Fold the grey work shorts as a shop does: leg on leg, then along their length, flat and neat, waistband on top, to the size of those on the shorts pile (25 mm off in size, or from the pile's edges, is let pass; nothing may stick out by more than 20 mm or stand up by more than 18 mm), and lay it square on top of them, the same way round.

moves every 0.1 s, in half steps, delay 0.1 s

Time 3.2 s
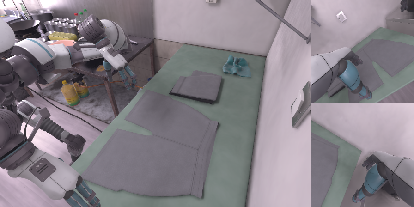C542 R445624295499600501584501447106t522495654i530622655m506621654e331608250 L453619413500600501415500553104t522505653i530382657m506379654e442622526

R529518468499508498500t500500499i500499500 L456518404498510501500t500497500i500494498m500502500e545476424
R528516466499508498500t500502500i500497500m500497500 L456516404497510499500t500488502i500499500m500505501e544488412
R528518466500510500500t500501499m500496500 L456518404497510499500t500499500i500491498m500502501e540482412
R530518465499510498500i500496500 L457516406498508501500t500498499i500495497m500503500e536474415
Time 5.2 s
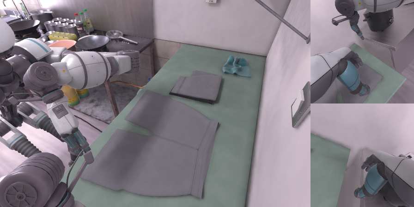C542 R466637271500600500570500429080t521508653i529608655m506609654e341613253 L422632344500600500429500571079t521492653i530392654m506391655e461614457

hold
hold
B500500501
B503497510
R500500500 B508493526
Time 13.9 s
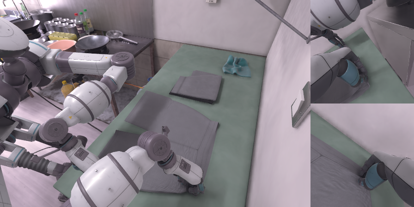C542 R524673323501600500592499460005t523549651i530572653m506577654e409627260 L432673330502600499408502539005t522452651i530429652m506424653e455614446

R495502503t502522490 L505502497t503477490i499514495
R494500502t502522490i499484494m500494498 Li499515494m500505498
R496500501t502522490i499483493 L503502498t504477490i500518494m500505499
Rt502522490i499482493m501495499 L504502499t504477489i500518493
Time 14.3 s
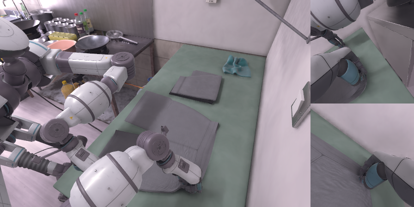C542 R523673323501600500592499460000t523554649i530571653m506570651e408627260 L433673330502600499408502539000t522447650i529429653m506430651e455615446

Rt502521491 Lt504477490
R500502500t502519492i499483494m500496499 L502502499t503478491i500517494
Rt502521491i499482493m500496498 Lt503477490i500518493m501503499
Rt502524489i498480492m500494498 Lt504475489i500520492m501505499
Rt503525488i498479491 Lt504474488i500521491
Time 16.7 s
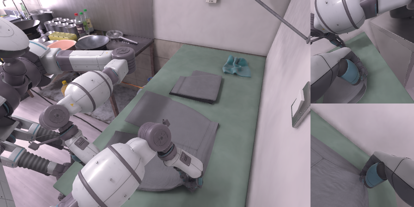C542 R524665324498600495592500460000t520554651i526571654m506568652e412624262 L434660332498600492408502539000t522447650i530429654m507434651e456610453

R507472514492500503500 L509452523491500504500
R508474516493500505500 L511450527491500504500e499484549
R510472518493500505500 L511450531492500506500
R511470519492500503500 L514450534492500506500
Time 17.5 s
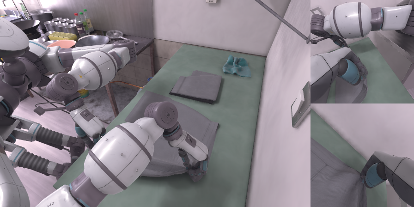C542 R527654331493599485592500460000t520554651i524571654m505567652e422618271 L438640343491597479408500539000t522447650i530429654m507434651e455607474

R514472527492500503500 L519454545489500505500e487498569
R512474528492500503500 L519454545489500505500e485498571
R512476528491500504500 L522454546489500505500
R513476530492500506500 L522456546489500505500
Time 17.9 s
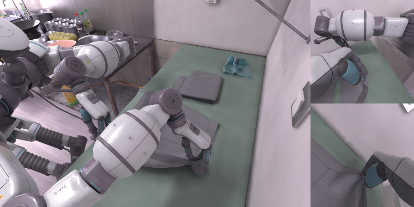C542 R530648336491597479592500460000t520554651i524571654m505567652e428614278 L442630352488595471408500539000t522447650i530429654m507434651e452606488

R513476530492500506500 L521458549487500506500
R513476530492500503500 L522460550487500506500
R511476531492500503500 L523462552489500505500
R513478533492500503500 L521462551489500505500
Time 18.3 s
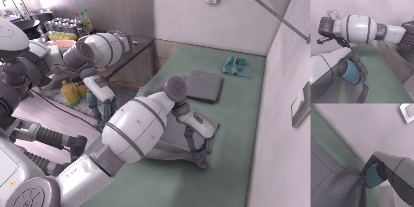C542 R532643342488595473592500460000t520554651i525571654m505567652e435609287 L446620363484591462408500539000t522447650i530429654m507434651e447609504

R514480531492500503500 L521466551489500505500e471506564
R514482531492500503500e521466539 L522468550491500504500e471504561
R514484531492500503500e518454536 L523470552491500504500e469506557
R513482533492500503500e520462540 L522472550492502506500
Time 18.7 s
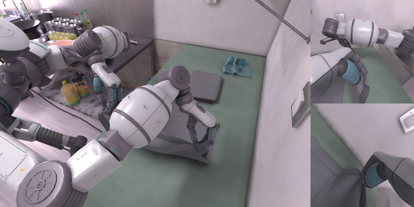C542 R535640348486594468592500460000t520554651i525571654m505567652e438606293 L450614372482588456408500539000t522447650i530429654m507434651e442610514

R511488531492500503500e520480540 L522478550491500504500
R513492530492500503500e516486538 L522482550491500504500
R514492527494498502500e514478534 L523484547491500504500
R512490528494498502500e515476536 L519486545492500506500
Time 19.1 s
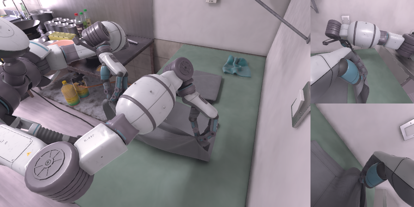C542 R537637354484592463592500460000t520554651i525571654m505567652e442600301 L455609382479585451408500539000t522447650i530429654m507434651e436613525

R509494528e511474531 L517492542493500505500
R511496524497500502500e513480533 L518494541494500502500
R512494521497500502500e511484531 L518494536494500502500
R509500520497500502500e509492528 L514498531495500503500
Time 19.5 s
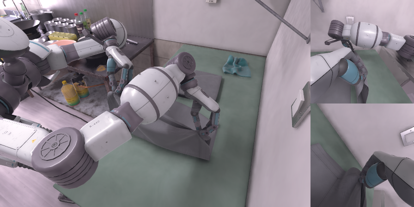C542 R539635359483590460592500461000t520554651i525571654m505567652e444595308 L458606391477581447408500540000t522447650i530429654m507434651e430615533

R507500517496500501500e510496525 L513498530495500503500
R506496515e506494520 L510496525
Re505500514 L506502515498500501500
R502496503 Lm500505498
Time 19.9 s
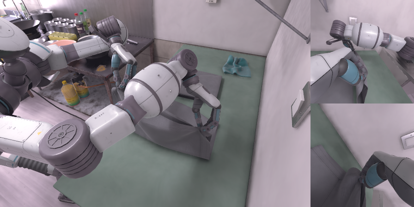C542 R541635363482589458592500461000t520554651i525571654m505567652e446593314 L461606397476579444408500540000t522447650i530429654m507434651e425618538

hold
hold
hold
hold
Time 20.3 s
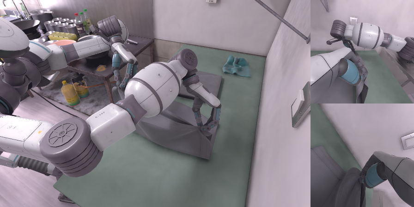C542 R541635363482589458592500461000t520554651i525571654m505567652e446594313 L461606397476579444408500540000t522447650i530429654m506434652e425618538

hold
hold
hold
hold
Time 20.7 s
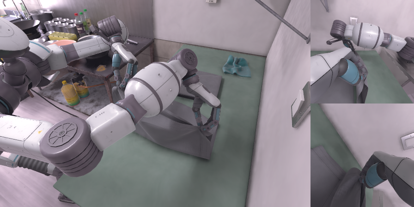C542 R541635363482589458592500461000t520554651i525571654m505567652e446594314 L461606398476579444408500540000t522447650i530429654m506434652e425618538

hold
hold
hold
hold
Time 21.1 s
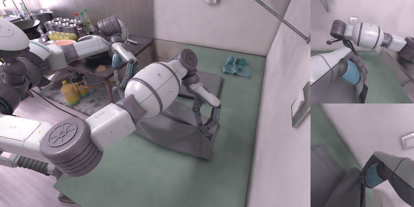C542 R541635363482589458592500461000t520554651i525571654m505567652e446594313 L461606397476579444408500540000t522447650i530429654m506434652e425618538

hold
hold
hold
hold
R503500505498500501500 L504500509498500501500
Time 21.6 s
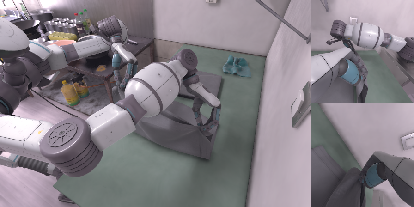C542 R541635363482589458592500461000t520554651i525571654m505567652e446594313 L461606397476579444408500540000t522447650i530429654m506434652e425618538

R506500513497500502500 L509500520497500502500
R508502519497500502500 L511502531494500502500
R507502522496500501500 L514502534494500502500
R509504520494500502500 L516504538494500502500
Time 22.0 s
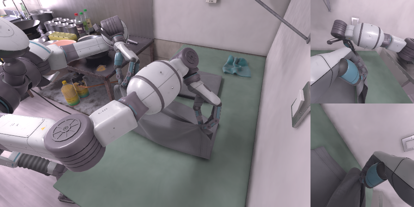C542 R542635366481588456592500461000t520554651i525571654m505567652e447593317 L463606402475577441408500540000t522447650i530429654m506434652e422620541

R510504525494500502500 L517506539493500505500
R511506527495500503500 L519512545493500505500
R513508530494500502500 L520514547492500503500
R513510530494500502500 L521516549491500504500e458514534
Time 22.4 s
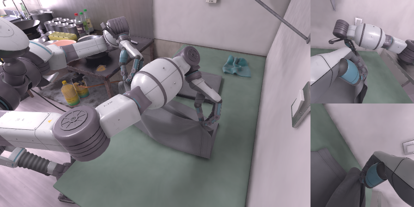C542 R545636371479585452592500460000t520554651i525571654m505567652e450593326 L467608411473573438408500540000t522447650i530429654m506434652e414624548

R513512533494500502500 L522520550491500504500
R513512530492500503500 L523524552491500504500
R514516531492500503500 L522528553491500504500
R514518531492498503500 L522532553489500505500
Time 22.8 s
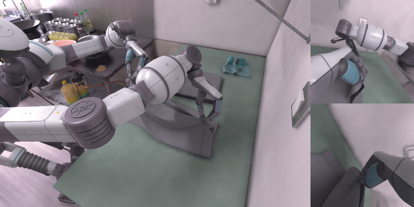C542 R547638376478583449592500460000t520554651i525571654m505567652e451594333 L471612420471569433408500540000t522447650i530429654m506434652e407627553

R514520531492498503500 L523534552489498505500
R513522530492500503500 L523538552490498507500
R513522533492500503500 L521540549489500505500
R513524530492500503500 L521540549489500505500
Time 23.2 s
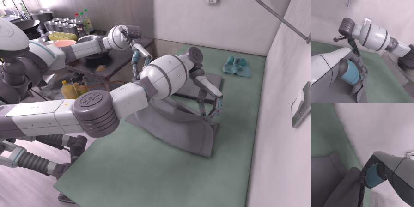C542 R550642383476580445592500460000t520554651i525571654m505567652e453596345 L475619430469563428408500539000t522447650i530429654m506434652e398632558

R513524530492500503500 L520542547491500504500e465514516
R511524527 L520542547495500503500e470506516
R511522527 L519540543497500502500
R510522522 L517540539
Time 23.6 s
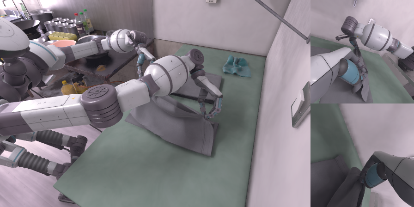C542 R552647389474577441592500460000t520554651i525571654m505567652e453599356 L479627440468558425408500540000t522447650i530429654m506434652e391635561

R510524522 L516540538
R509524523 L516540538
R507522522 L515538536
R508520519 L513538533
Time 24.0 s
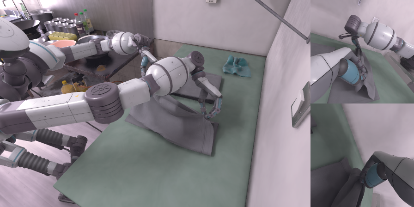C542 R554652394474577441592500460000t520554651i525571654m505567652e453603365 L483636448467557425408500539000t522447650i530429654m506434652e386638563

R508520516 L512536528
R507520517 L511534527
R506518513 L511532524
R506516513 L510530522
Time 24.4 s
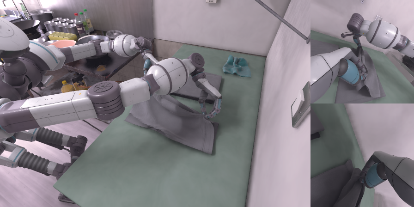C542 R555656397475577442592500460000t520554651i525571654m505567652e452605370 L485643453467557425408500540000t522447650i530429654m506434652e385639563

R505514511 L508526519
R504514509 L506522515
R503512508 L503520512
L503512508
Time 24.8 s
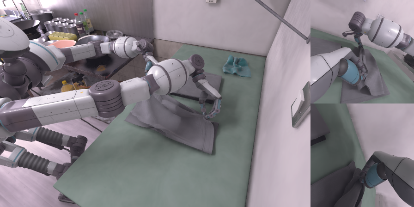C542 R556659399475577441592500460000t520554651i525571654m505567652e451607375 L487648457467557425408500539000t522447650i530429654m506434652e383641564

hold
hold
hold
R500500500498500501500
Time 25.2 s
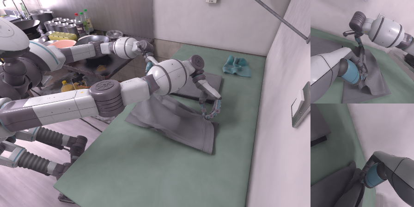C542 R557659399475577441592500460000t520554651i525571654m505567652e451608376 L487649458468557425408500539000t522447650i530429654m506434652e383641564

hold
hold
hold
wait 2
R501496497 L497492495
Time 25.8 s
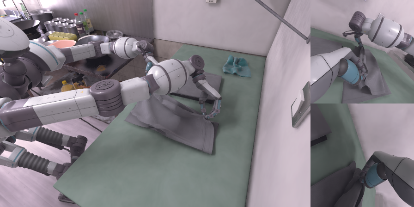C542 R557659399474577441592500460000t520554651i525571654m505567652e451608377 L487649457467557425408500539000t522447650i530429654m506434652e383641564

R498492494 L495484489
R496486491 L493478483e504488502
R495484489 L491474480498500501500
R495482486498500501500 L489470476
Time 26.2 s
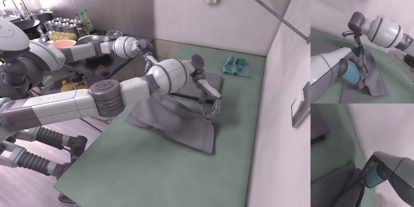C542 R556658398475576441592500460000t520554651i525571654m505567652e452607375 L486647456468557425408500539000t522447650i530429654m506434652e383640564

R495482486 L488468475
R493480486498500501500 L486464473497500499500
R492480481498500501500 L486464469496500501500
R491480480 L482462464
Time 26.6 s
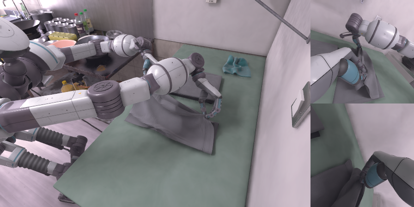C542 R555654396474576440592500460000t520554651i525571654m505567652e452604370 L484640450467556424408500539000t522447650i530429654m506434652e385639563

R492480481498500501500 L483460461497500502500
R493478478498500501500 L482460459
R491478480497500502500 L482464459497500502500
R490480478 L479462459496500501500e515490494
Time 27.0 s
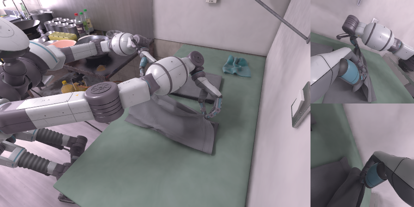C542 R553649391474575439592500461000t520554651i525571654m505567652e453600362 L480631441467554423408500539000t522447650i530429654m506434652e389638562

R490482478497500502500 L479464459496500501500e515490494
R490482475 L479466459497500502500e517490493
R489482476497500502500e501492473 L481468457495500503500
R490482478e501494473 L481468457
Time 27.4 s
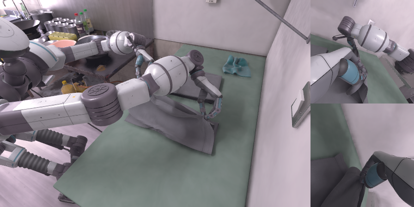C542 R551646387474573437592500461000t520554651i525571654m505567652e453598357 L476625434466552421408500539000t522447650i530429654m506434652e391636561

R491484480498500501500 L482472459496500501500
R491486480498500501500 L481476462496500501500
R493488478497502502500 L484476465
R492490481 L486478469497500502500
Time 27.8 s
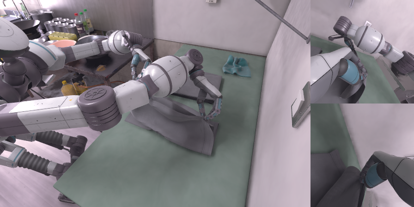C542 R549643382473572436592500461000t520554651i525571654m505567652e453597351 L473619425466549420408500539000t522447650i530429654m506434652e395635559

R493492486498500501500 L485482471
R494492487 L489486476497500502500
R497494488498500501500 L490488482
R498496494 L495494489
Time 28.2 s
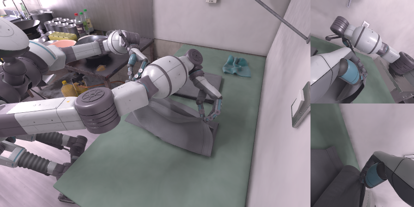C542 R548641379472571435592500461000t520554651i525571654m505567652e453595348 L470615419465547419408500539000t522447650i530429654m506434652e398635557

hold
L500500500
hold
hold
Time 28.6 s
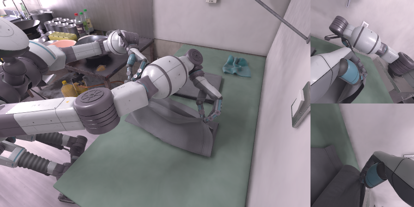C542 R548641378472571435592500461000t520554651i525571654m505567652e453595347 L469614418465547419408500539000t522447650i530429654m506434652e399635557

hold
hold
hold
hold
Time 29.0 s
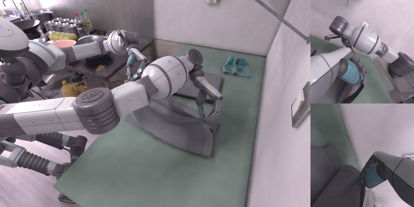C542 R547641378472571435592500461000t520554651i525571654m505567652e453595347 L469614418465547419408500539000t522447650i530429654m506434652e399635556

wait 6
R499496496 L498494497
R497494492 L495488493
R497490488 L492482488
R495490486 L490480485
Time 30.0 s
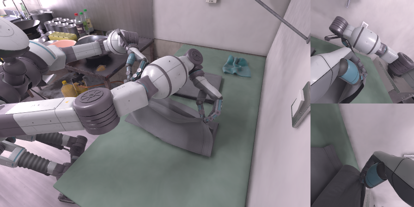C542 R547640377472571435592500461000t520554651i525571654m505567652e453594346 L469612417465547419408500539000t522447650i530429654m506434652e400635556

R496488483 L489480483
R495490482e496484481 L488484482
R495490482e494476480 L488488479
R493492483e496476483 L486492476
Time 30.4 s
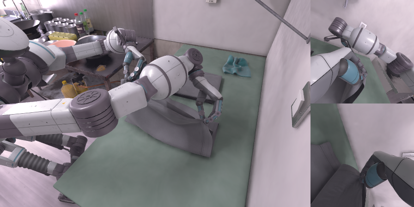C542 R546638374472571435592500461000t520554651i525571654m505567652e452593343 L467609413465547419408500539000t522447650i530429654m506434652e402634555

R493494483e496490481 L486494476
R493496483e496492481 L487498477
R494498485e498496482 L489498481
R495498489 L492498484
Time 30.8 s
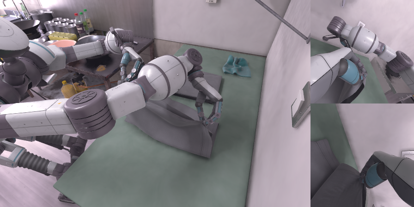C542 R545637370472571435592500461000t520554651i525571654m505567652e451590339 L464608408465547419408500539000t522447650i530429654m506434652e405633553

L494500492t503473487
hold
hold
R500500500 Li499523490
